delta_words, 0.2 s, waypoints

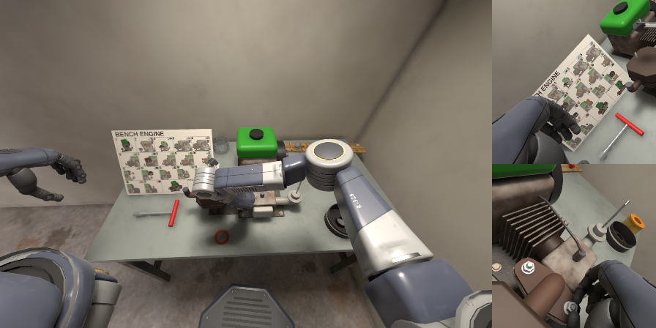R -18 568 314, -9 99 5, 96 8 25, 2, tips 16 35 106, 19 59 107, 6 43 65, -10 41 58, -22 41 53. L -412 315 219, 1 100 0, -25 0 -97, 35, tips 15 -22 124, 21 -72 126, 4 -72 125, -13 -73 121, -28 -74 110. Base. Head 5 47. Camera 677, 0 73 68, 100 0 0

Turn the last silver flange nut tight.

R right 1 up 1 away 1 tipaway 1 ccw 11 tipright 2 open 4t500498500i499503500m500500502r500500502l500499502 L right 0 open 1t500500501i500499500m500500500r500500500l499501500 B500500500
